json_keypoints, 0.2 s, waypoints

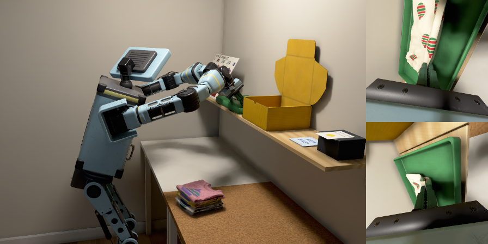R 706 -82 1256, 66 7 -75, -75 -4 -66, 3. L 694 68 1255, 66 -1 -75, -75 -6 -66, 3. Base. Camera 24 -1910 1636, 18 95 -25, 98 -18 1
{"right": {"points": [627.3, -90.9, 1345.7, 714.8, -82.0, 1263.2, 697.2, -83.0, 1247.8]}, "left": {"points": [615.1, 68.6, 1345.5, 685.3, 66.9, 1247.5, 702.7, 68.3, 1262.7]}, "base": [0.0, 0.0, 0.000]}

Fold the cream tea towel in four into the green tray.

{"right": {"points": [625.3, -91.2, 1341.0, 707.7, -82.7, 1253.6, 692.1, -83.6, 1241.1]}, "left": {"points": [612.6, 69.1, 1340.0, 678.4, 66.8, 1238.9, 698.1, 68.4, 1254.9]}}
